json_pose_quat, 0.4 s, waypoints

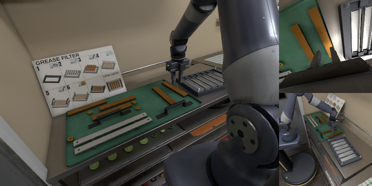R 538 -32 76, 0 0 -100, 21 -98 0, 32. Base. Camera -65 244 417, 85 -9 -52, -17 -98 -10
{"arm": {"position": [0.538, -0.032, 0.076], "rotation": [0.002, 0.994, 0.107, -0.001], "gripper": 0.032}, "base": [0.000, 0.000, 0.000]}

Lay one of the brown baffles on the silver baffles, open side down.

{"arm": {"position": [0.515, 0.041, 0.068], "rotation": [-0.003, 0.993, 0.122, 0.001], "gripper": 0.041}}
